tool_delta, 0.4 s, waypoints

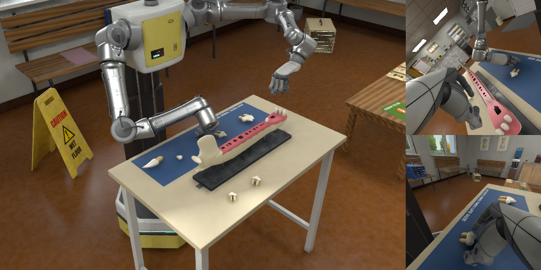R -19 1043 1542, -40 86 31, 61 0 79, 33, tips 13 15 134, 16 82 135, 7 47 80, -11 44 71. L 320 823 1500, -5 98 -17, 82 13 56, 13, tips 16 -30 122, 18 -71 124, 7 -47 80, -11 -44 71. Base. Camera 1064, -1 57 82, 100 1 0

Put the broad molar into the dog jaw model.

R500500504500500500492t501505500i500492500m500500500r500500499 L500500500500500500499t500500500i500500499m499500500r500500500 B500500500
